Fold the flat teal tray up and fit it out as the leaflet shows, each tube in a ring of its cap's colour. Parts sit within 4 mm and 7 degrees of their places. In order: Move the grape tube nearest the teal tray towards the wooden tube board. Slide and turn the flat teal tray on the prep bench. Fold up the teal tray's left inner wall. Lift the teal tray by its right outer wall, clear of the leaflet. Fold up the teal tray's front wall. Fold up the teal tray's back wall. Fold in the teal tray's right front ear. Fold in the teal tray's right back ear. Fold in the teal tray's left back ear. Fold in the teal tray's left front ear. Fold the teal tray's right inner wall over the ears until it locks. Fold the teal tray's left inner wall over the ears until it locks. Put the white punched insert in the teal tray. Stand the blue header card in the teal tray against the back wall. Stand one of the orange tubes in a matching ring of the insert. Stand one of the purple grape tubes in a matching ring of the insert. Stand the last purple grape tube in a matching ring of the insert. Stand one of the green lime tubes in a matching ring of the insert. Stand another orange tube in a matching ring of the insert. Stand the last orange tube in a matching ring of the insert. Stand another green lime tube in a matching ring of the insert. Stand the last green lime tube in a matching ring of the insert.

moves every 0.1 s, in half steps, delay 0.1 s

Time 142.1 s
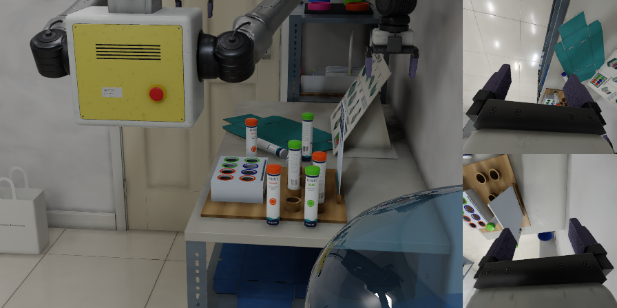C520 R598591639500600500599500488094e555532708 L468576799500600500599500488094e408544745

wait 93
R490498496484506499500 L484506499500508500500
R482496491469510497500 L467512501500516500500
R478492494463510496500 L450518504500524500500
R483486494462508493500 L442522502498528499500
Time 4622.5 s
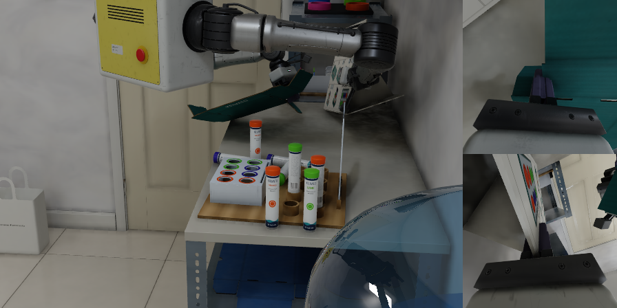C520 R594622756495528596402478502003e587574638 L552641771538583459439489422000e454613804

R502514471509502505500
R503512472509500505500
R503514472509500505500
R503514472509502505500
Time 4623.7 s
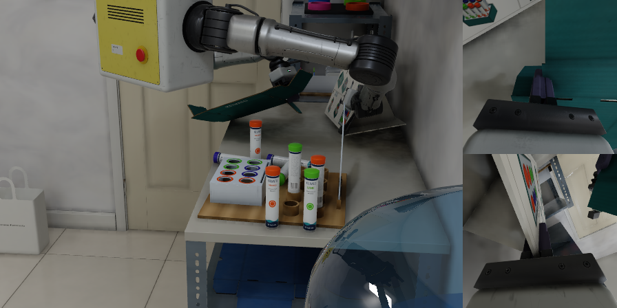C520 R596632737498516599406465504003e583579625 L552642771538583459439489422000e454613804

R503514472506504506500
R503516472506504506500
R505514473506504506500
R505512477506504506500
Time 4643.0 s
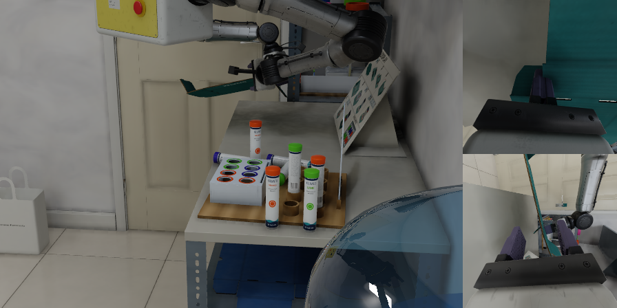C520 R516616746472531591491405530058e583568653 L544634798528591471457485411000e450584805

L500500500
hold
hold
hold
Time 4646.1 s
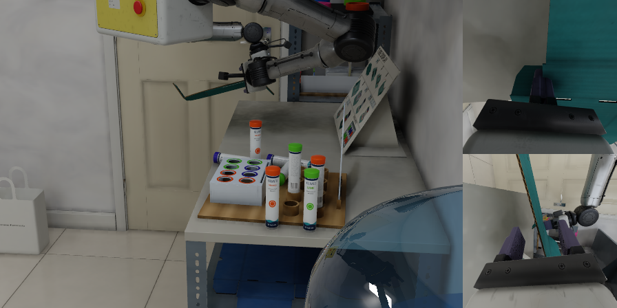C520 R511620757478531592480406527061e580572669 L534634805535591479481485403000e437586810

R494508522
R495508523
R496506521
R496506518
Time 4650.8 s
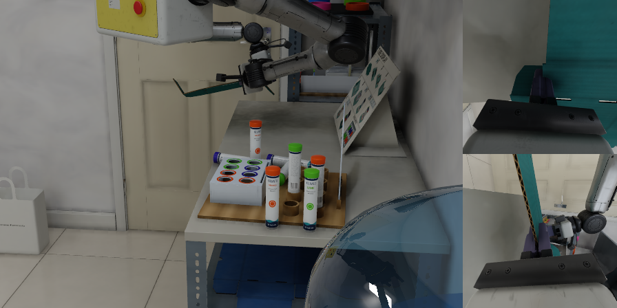C520 R509623765478532592480406527002e577575675 L534634806535592479481485403005e437586810

L502500501500500500508
L501502503
L500502504
L502500501
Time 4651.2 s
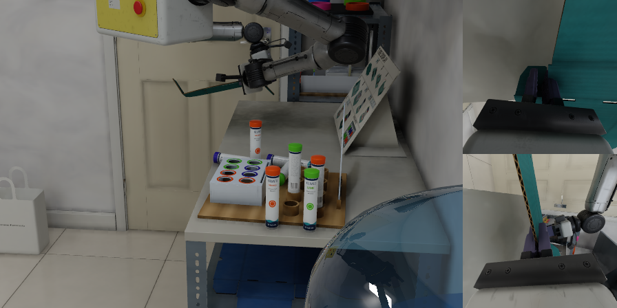C520 R509623765479532592480406527002e577575675 L534634806535591479481485403013e437586810

hold
L502500501
L501500503
L501500503
L501500503
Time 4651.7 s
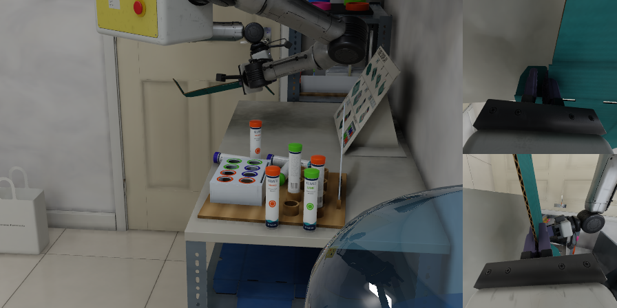C520 R510623765479532592480406527002e577575675 L535634807535591479480485403013e438586810

L502500504
L502500504
L502500504
L503502507
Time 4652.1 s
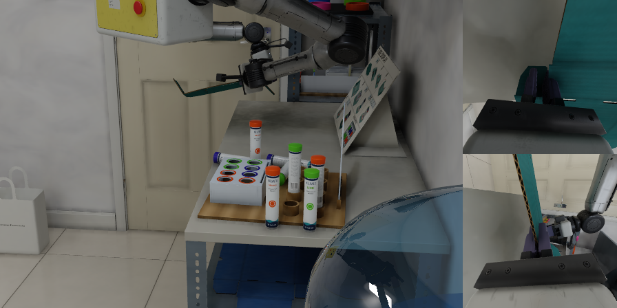C520 R510623766479531593480406527002e577575675 L535634807535591479480485403014e438586810

hold
L503500507
L502500508
L504500509
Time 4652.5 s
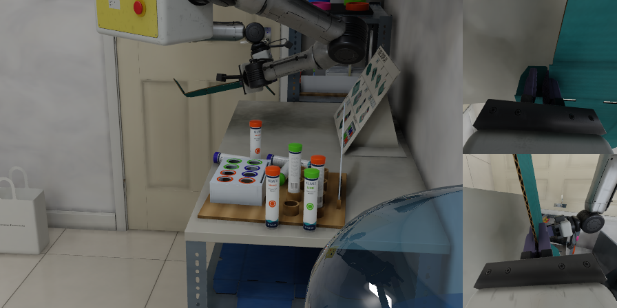C520 R510623766479531593480406527002e577575675 L535635807534591479480485403015e438585810

hold
L504502509
hold
L503500511
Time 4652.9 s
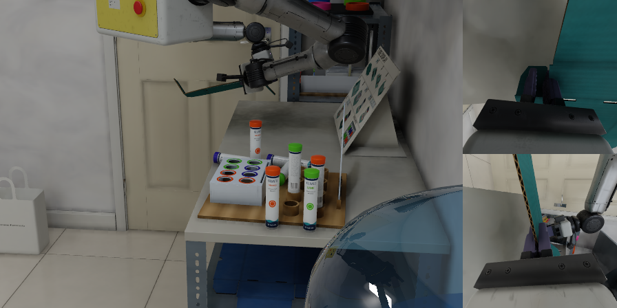C520 R510623766479532593480406527002e577575676 L536635808534591478480485403015e439585810

hold
L503500511
L503502511
hold
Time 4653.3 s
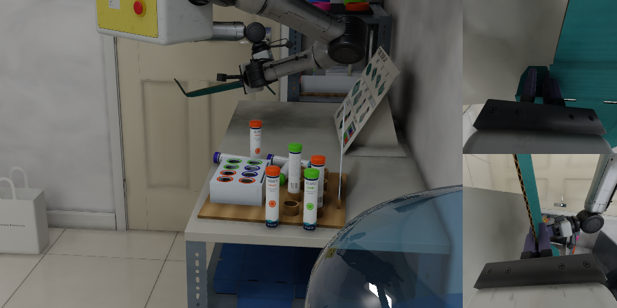C520 R510623767479531593480406527002e577575676 L536635808534591478479485403016e439585809

hold
L502500513
hold
L503500511502498501507
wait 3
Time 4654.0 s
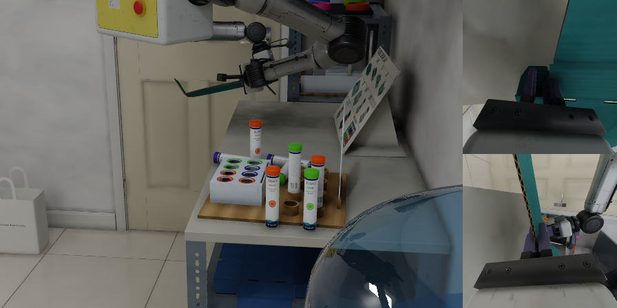C520 R510623767480531593480406527002e577575676 L536635808534592478479485403016e440585809

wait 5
L502502513
hold
L503502514
hold
L503500514
L502500515
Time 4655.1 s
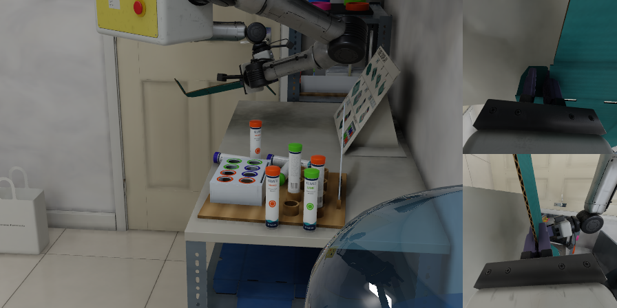C520 R511623767480531593480406527002e577575676 L536635808534592478479484403017e440585809

L504502517
L504502517
L504500517
L503500518
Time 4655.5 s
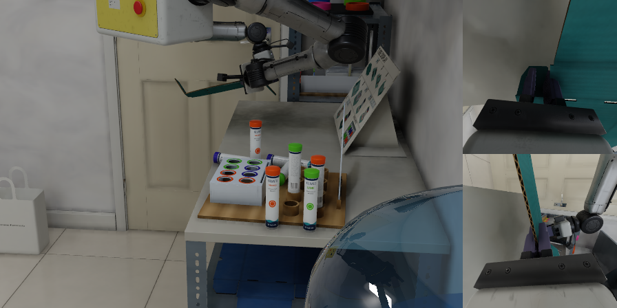C520 R511623767480531593480406527002e577575676 L536635809534592478479484404017e440585809

L505500519
L505502519
L505502519
hold
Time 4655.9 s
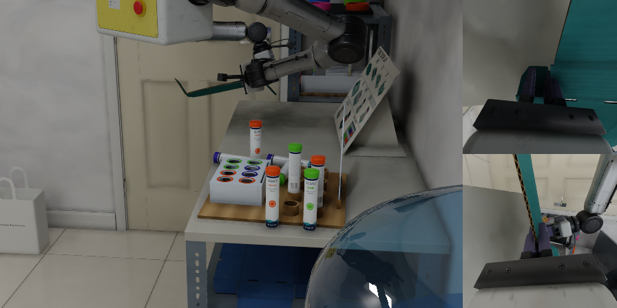C520 R511623767480531593479406527002e577575676 L537635809533591477479484404018e441585809

L505500519
L505500522
hold
hold
hold
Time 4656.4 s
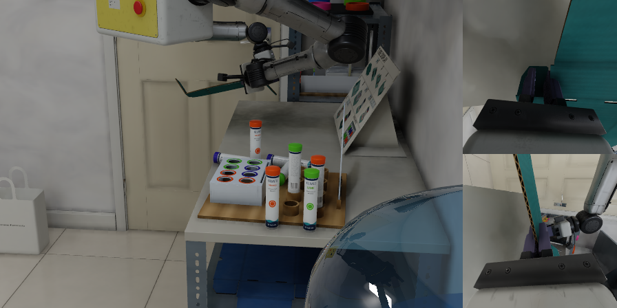C520 R511623768480531593479406527002e577575676 L537635809533591477478484404018e441585809

L505502519
L505500519504494498500
L505500519507494497500
L502500520508494498500
L502500520507494500500
L503500521507492500500
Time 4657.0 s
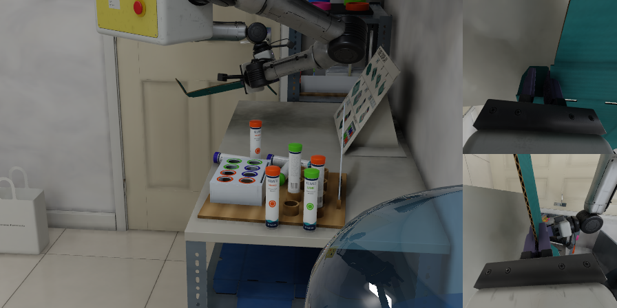C520 R511623768480531593479406527002e577575676 L537635810535592480479486403018e440585809

L503500521510492499500
L505500519510492499500
L503502518508492498500
L502500520508492498500
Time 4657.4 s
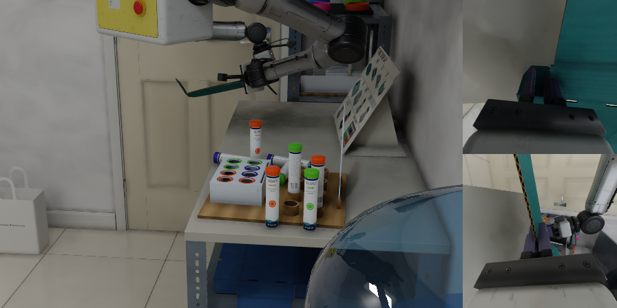C520 R511623768480531593479406527002e577575676 L537635810535592484481491402018e440585810

L502500520508492498500
L503500521508494498500
L503502521507494500500
L503500521510492499500e501490506
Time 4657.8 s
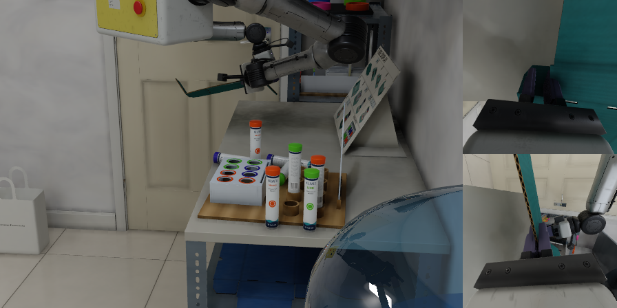C520 R511623767480531593479406527002e577575676 L537635810536592488482494402018e439585810

L503500521510492499500
L503500521508492498500
L505500519508494498500
L503500518510494499500
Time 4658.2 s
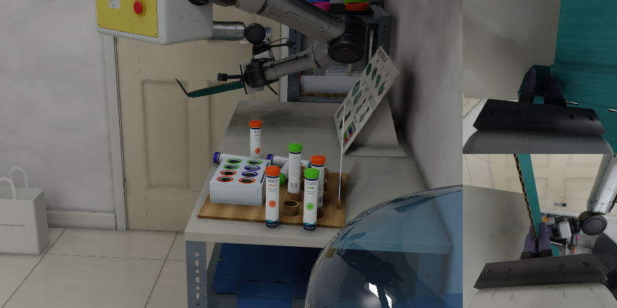C520 R511623768480531593479406527002e577575676 L537635810537593493484498401018e439584810

L503500521510492499500
L503502521510492499500
L503502521508492498500
L503500518508494498500
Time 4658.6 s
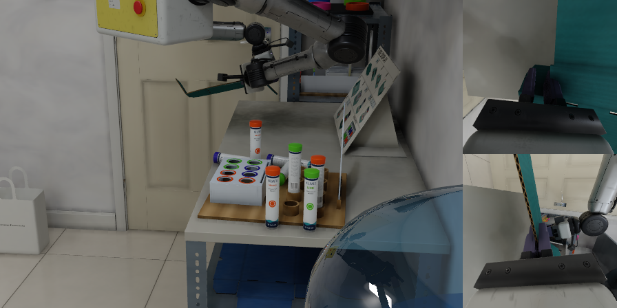C520 R511623768480531593480406527002e577575676 L537634810537593497486503401018e438584811

L502500520508494498500
L503502521507494500500
L505502519507494500500
L505500519
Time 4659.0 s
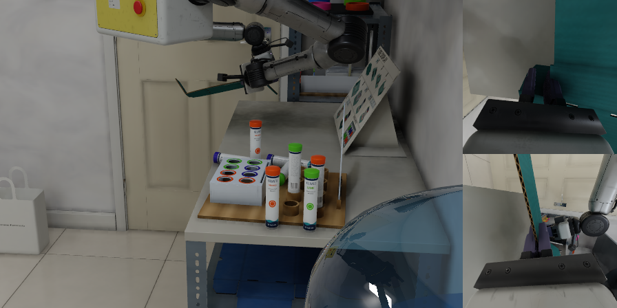C520 R511623767480531593480406527002e577575676 L537634811538593500487505401018e438584811

hold
hold
hold
hold
hold
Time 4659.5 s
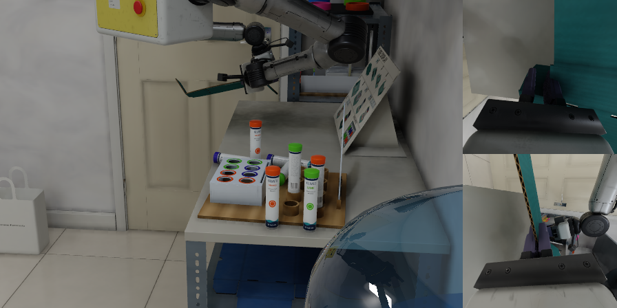C520 R511623767480531593479406527002e577575676 L537634811538593501487506401018e438584811

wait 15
L503502518501496498500
L503502518500496500500
L503502518497498501500
L506500518497498501500
L505502519497498501500
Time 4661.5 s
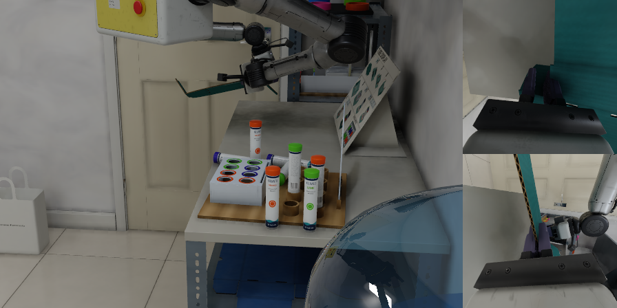C520 R511623767480531593479406527002e577575676 L537635810537593498486503401018e438584810

L503502518496498500500
L503500518496498500500
L504500517497498501500
L504500517496498502500
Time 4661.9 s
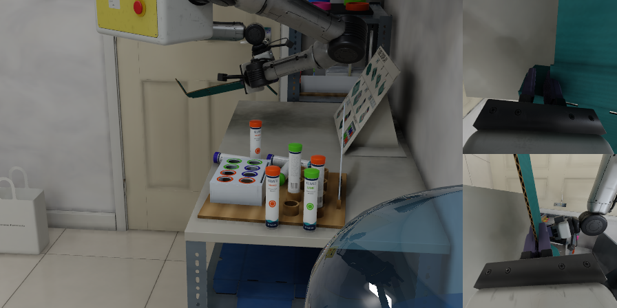C520 R511623768480531593479406527002e577575676 L537635810537593493485499401018e439584810

L504502517494498501500
L504502517496498500500
L504500517496498500500
L504500517496498500500
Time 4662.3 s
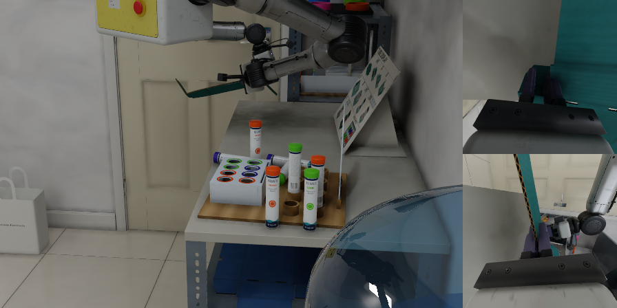C520 R511623767480531593479406527002e577575676 L537635810536593488483495402018e439584810

L503500518494498501500
L503500518494498501500
L504500517497498501500
L504500517497498501500
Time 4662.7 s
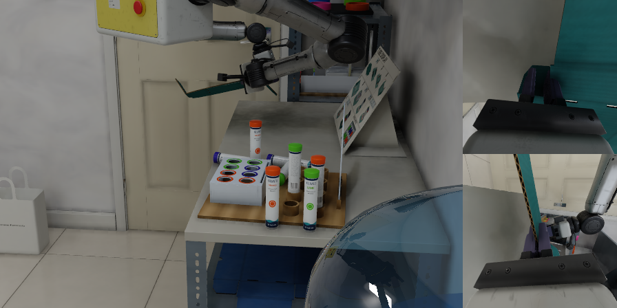C520 R511623768480531593479406527002e577575676 L537635810535592483480489402018e440584810

L504500517494498501500
L503500518494498501500
L503500518496498500500
L504500517496498500500
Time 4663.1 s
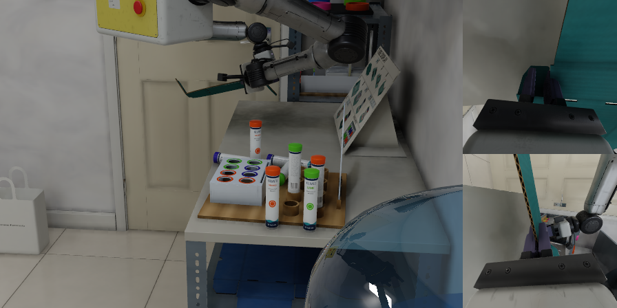C520 R511623768480531593479406527002e577575676 L537635810534592478479485403018e441584809

L504500517494498501500
L504500517494498501500
L504498517494498501500
L501498517494498501500
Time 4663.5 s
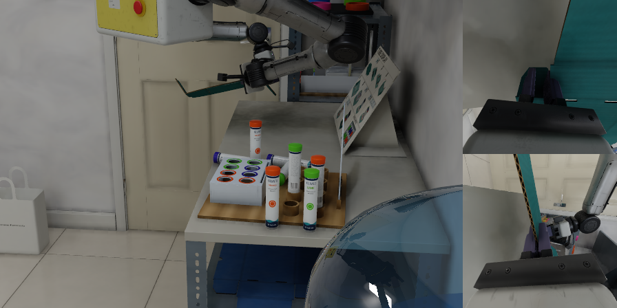C520 R511623768479531593479406527002e577575676 L537636809533591474477481405018e442585809

L501498517494498501500
L501498517494498501500
L504498517493498500500
L504498517492500502500
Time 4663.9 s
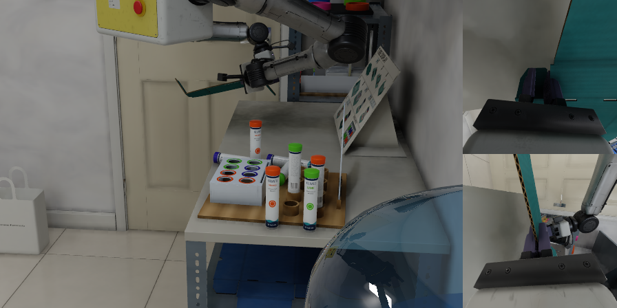C520 R511623768479531593479406527002e577575676 L537636809532590470476477406018e443585808

L501498517493500503500
L503496518494498501500
L501496517493500500500
L504498517492496502500
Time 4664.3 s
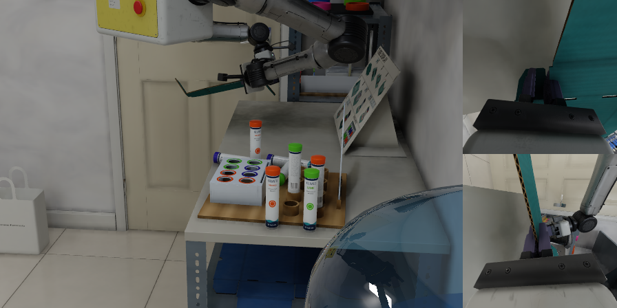C520 R511623768479531593479406527003e577575676 L537636809530589465472473408018e444585808

L504498517492494502500
L505496515493492503500
L505496515493494503500
L505496515493492503500
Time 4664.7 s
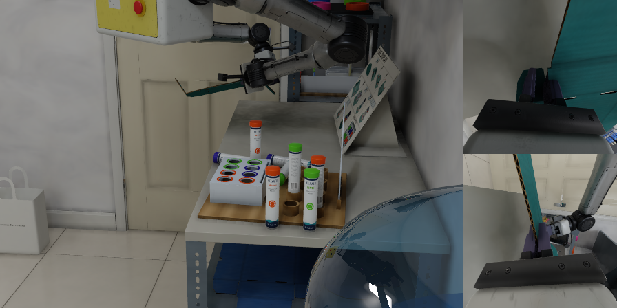C520 R511623767479531593479406527002e577575676 L537636809529587460470468410017e445585807

L504496517493492503500
L502498515493494503500
hold
hold
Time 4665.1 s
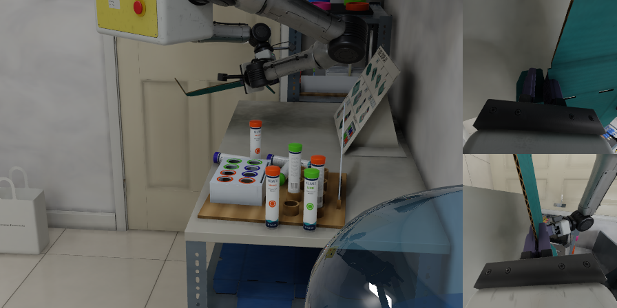C520 R511623767479531593479406527002e577575676 L537636809527586456470464412017e446584807

hold
hold
hold
hold
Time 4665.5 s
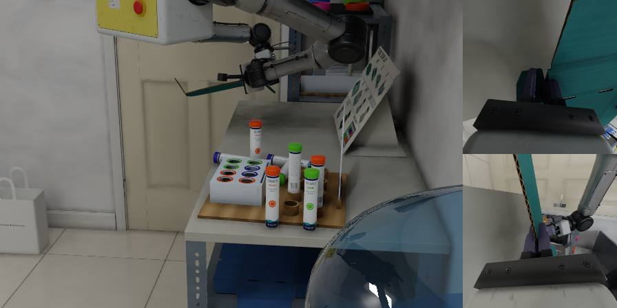C520 R511623767479531593479406527002e577575676 L537636809527586456470464412017e447584807

hold
hold
hold
hold
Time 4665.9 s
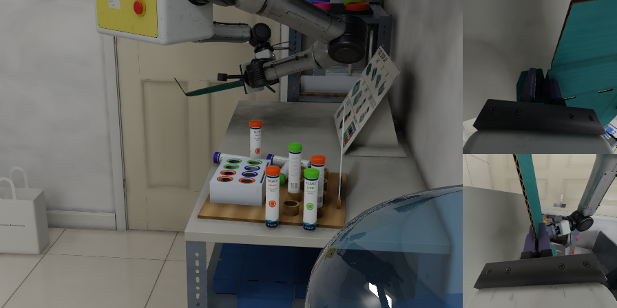C520 R511623767479531593479406527002e577575676 L537636809527586456470464412017e447584807

L504498512
hold
hold
hold
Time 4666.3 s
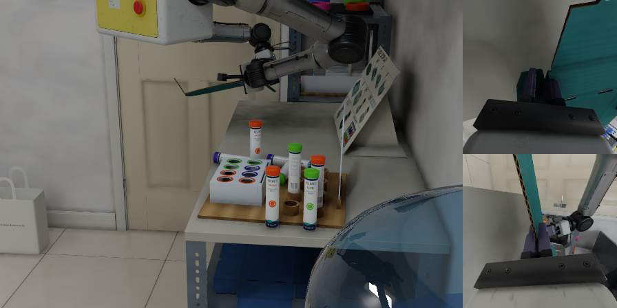C520 R511623767479531593479406527002e577575676 L537636809527586456470464412017e447584807

hold
hold
hold
hold
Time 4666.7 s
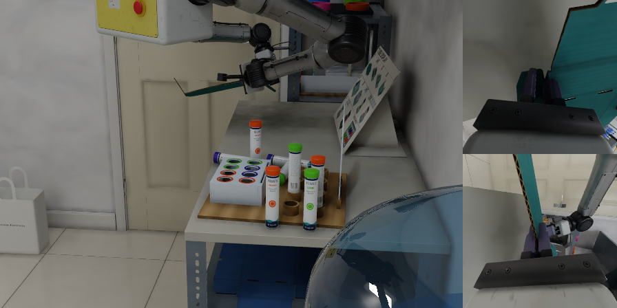C520 R511623767479531593479406527002e577575676 L537636809527586456470465412017e447584807

hold
hold
hold
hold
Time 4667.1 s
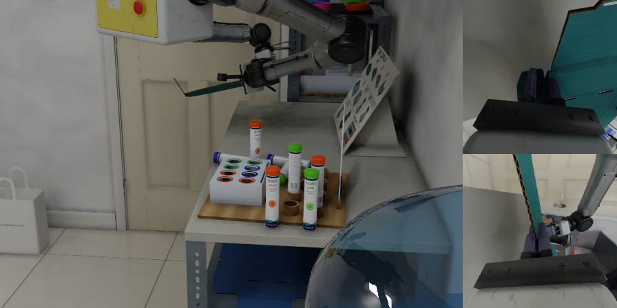C520 R510623767478531593479406527002e577575676 L537636809528586456470464411016e447584807

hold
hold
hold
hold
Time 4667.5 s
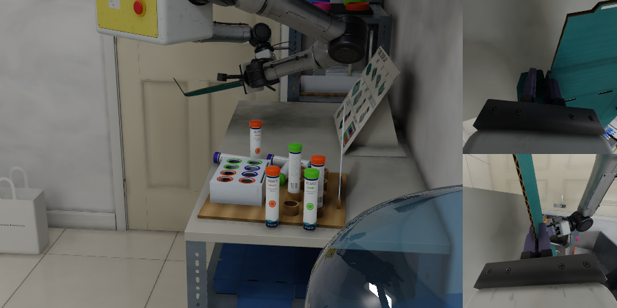C520 R510623767478531593479406527002e577575676 L537636809528586456470464411016e447584807

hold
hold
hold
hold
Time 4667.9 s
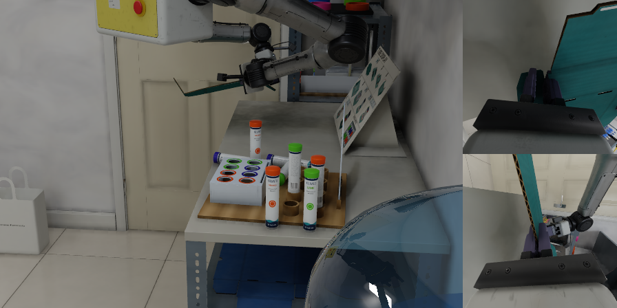C520 R510623767478531592479406527002e577575676 L537636809528586456470464411016e447584807

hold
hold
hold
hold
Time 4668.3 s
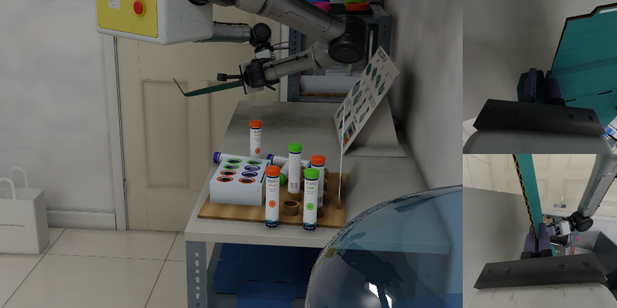C520 R510623767478531592479406527002e577575676 L537636809528586456470464411016e447584807

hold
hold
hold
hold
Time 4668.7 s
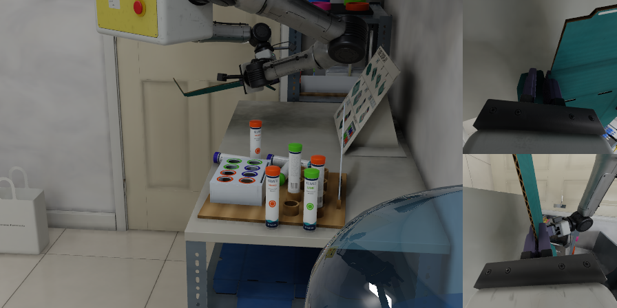C520 R510623767478531592479406527002e577575675 L537636809528586456470464411016e447584807

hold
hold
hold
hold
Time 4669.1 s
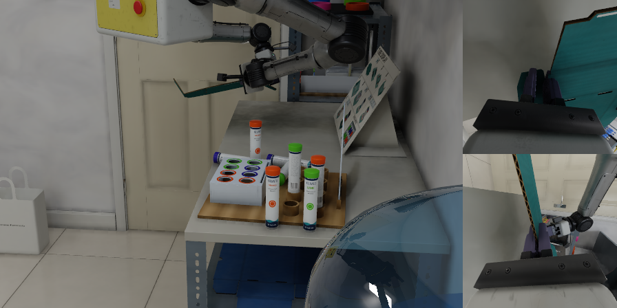C520 R510623767478531592479406527002e577575676 L537636809528586457470465411016e447584807

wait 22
L501498510
L502498513
hold
L502498513
L500498514
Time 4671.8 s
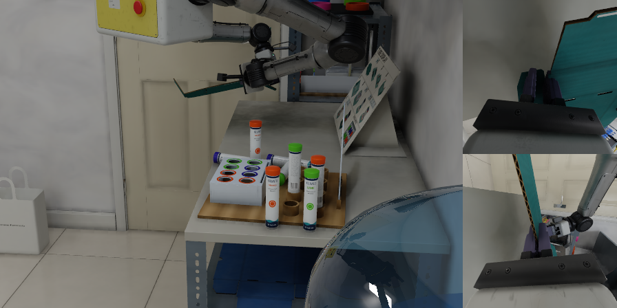C520 R510623767478531592479406527002e577575676 L537636810528586457471465411016e447584807

hold
L502498515
L502500515
hold
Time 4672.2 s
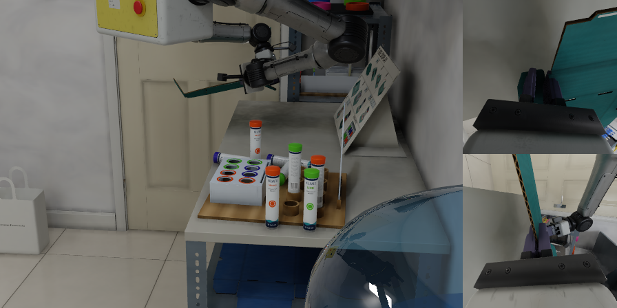C520 R510623767478531592479406527002e577575676 L537636810528586457471464411017e447584807

L501498517
hold
L501498517
L501500517
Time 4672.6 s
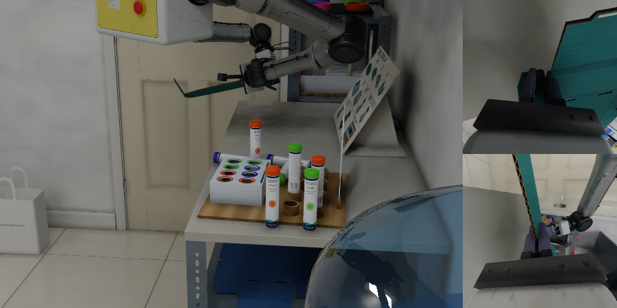C520 R511623767479531593479406527002e577575676 L537636810528586457471464411017e447584807

hold
L501498517
L500498519
hold
hold
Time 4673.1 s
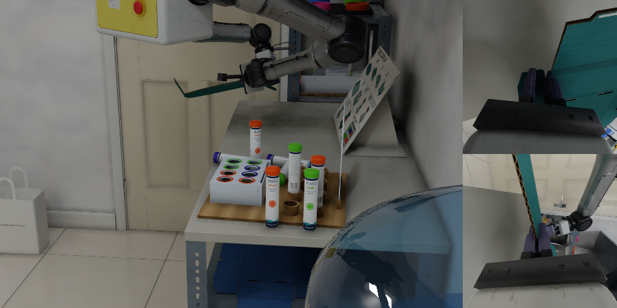C520 R511623767479531593479406527002e577575676 L537636811528586456471464411018e448584807

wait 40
L501498517497496501500
L500498514496498500500
L500498514496498500500
L500498514493498500500
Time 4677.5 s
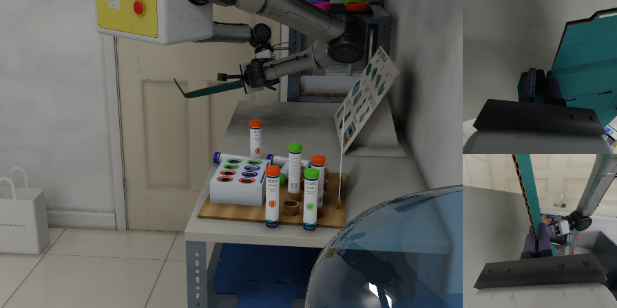C520 R511623767479531593479406527002e577575676 L537636811528585455471463412017e448584806

L502498515493498500500
L502498515494498499500
L500498514494498499500
L500498514493498500500
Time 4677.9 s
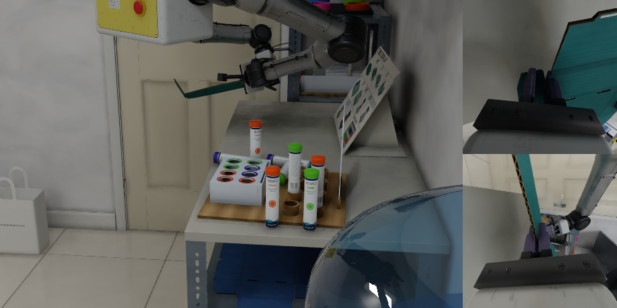C520 R511623768479531593479406527002e577575676 L538637810528583452470460414018e449585806

L500498514493498500500
L502496515494498499500
L500496514493498500500
L500496514493498500500
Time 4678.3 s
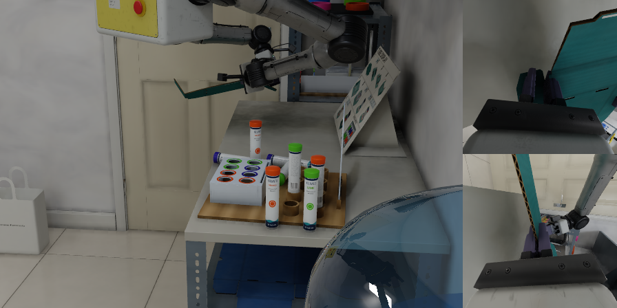C520 R511623768479531593479406527002e577575676 L537637810528581448469456415018e450585805

L502496515493498500500
L500498514493498500500
L500496514494498499500
L500496514494498499500
